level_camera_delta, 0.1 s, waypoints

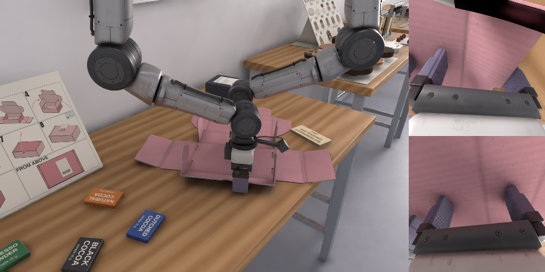R 103 536 882, 0 100 0, 19 0 98, 94. L 95 527 709, 1 100 4, -19 4 -98, 94. Base. Camera 1351, -1 49 87, 100 1 0

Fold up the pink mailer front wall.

R500509500500500500500 L500483512500500500475 B500500500
